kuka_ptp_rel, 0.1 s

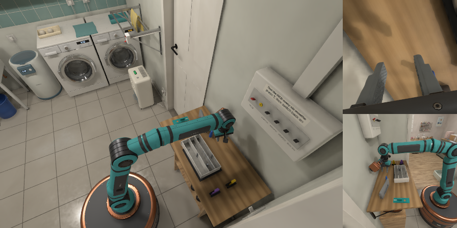R joints 25 11 82 -1 79 -80, 735 -316 78, 11 -8 -99, -82 56 -13, 41. Camera 119 -498 1066, 43 44 -79, 71 -71 -1

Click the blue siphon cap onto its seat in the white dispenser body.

PTP_REL {A1 -1.09, A2 0.17, A3 -0.76, A4 0.04, A5 2.50, A6 1.04}
